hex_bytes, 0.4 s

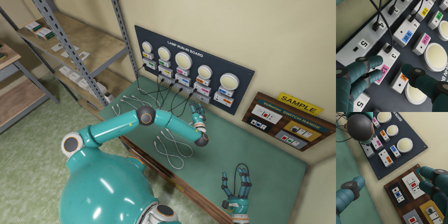R 222 765 179, 1 -7 100, 52 -85 -7, 79, tips 0 -48 146, 12 47 147, -12 48 147. L 104 804 582, -2 10 100, -59 -81 7, 26, tips 0 22 145, 12 -21 147, -12 -22 147. Base. Camera 1024, -6 83 55, 100 7 0

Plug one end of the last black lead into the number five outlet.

8008008008008008005E8800800800800800800800800800800800800800800800CAE8008008008008008008008008007FE756800
